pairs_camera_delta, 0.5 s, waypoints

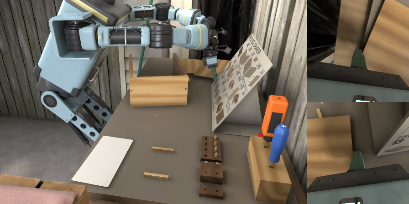R 314 -124 1321, 26 88 41, -18 46 -87, 0. L 380 -284 1628, 26 88 40, -19 45 -87, 0. Base. Camera 551, 0 -89 -46

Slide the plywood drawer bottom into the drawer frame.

R: position x=+0 y=+0 z=+0 rotation rx=-0.1 ry=+0.2 rz=-0.3 grip=+1 | L: position x=+10 y=-3 z=+1 rotation rx=+0.0 ry=-0.4 rz=-0.2 | base forward=+0 left=+0 turn_left=+0.0
